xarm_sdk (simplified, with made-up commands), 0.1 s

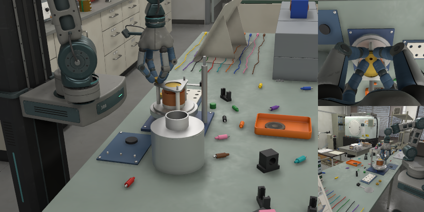R 367 9 151, 0 0 -100, 61 79 -1, 19, tips 0 -19 156, 19 0 157, 0 19 156, -19 0 156. Base. Camera 904 -1099 567, -40 83 -39, 91 42 -4
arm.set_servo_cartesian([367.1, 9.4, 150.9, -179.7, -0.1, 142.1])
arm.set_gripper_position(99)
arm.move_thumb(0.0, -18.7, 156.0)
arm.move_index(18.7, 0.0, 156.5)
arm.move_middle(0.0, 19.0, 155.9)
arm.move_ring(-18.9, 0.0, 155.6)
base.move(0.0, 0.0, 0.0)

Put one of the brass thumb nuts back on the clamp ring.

arm.set_servo_cartesian([369.3, 9.9, 149.8, -180.0, 0.3, 111.6])
arm.set_gripper_position(20)
arm.move_thumb(0.0, -8.5, 151.0)
arm.move_index(0.7, -1.0, 146.4)
arm.move_middle(0.0, 0.8, 146.2)
arm.move_ring(-2.9, -1.0, 146.7)
base.move(0.2, 0.0, 0.0)
